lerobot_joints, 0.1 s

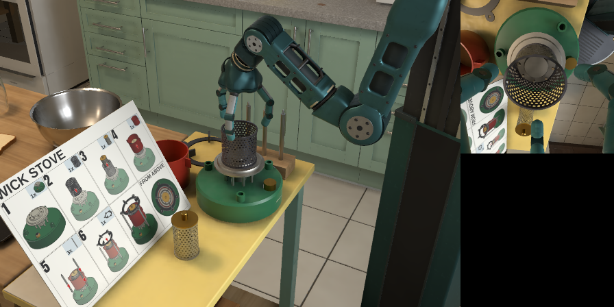R joints 63 7 123 -16 -92 -160, 215 -339 222, 0 -1 -100, -1 100 -1, 102, tips 0 -61 152, 51 29 153, -51 29 153. Torso joints 813. Base. Camera 903 501 817, -52 -67 -53, -78 62 -1
{"j1.pos": 63.3, "j2.pos": 6.7, "j3.pos": 122.9, "j4.pos": -16.4, "j5.pos": -92.0, "j6.pos": -160.3, "grip.pos": 69, "thumb_x.pos": 0.0, "thumb_y.pos": -60.7, "thumb_z.pos": 152.4, "index_x.pos": 50.9, "index_y.pos": 29.4, "index_z.pos": 152.6, "middle_x.pos": -50.7, "middle_y.pos": 29.3, "middle_z.pos": 152.6, "t1.pos": 813.2, "forward.pos": 0.0, "left.pos": 0.0, "turn_left.pos": 0.0}

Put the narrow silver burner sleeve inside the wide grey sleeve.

{"j1.pos": 59.7, "j2.pos": 8.9, "j3.pos": 124.2, "j4.pos": -18.7, "j5.pos": -96.4, "j6.pos": -158.8, "grip.pos": 69, "thumb_x.pos": 0.0, "thumb_y.pos": -59.5, "thumb_z.pos": 152.4, "index_x.pos": 51.7, "index_y.pos": 29.7, "index_z.pos": 152.5, "middle_x.pos": -51.5, "middle_y.pos": 29.6, "middle_z.pos": 152.5, "t1.pos": 813.2, "forward.pos": 0.0, "left.pos": 0.0, "turn_left.pos": 0.0}
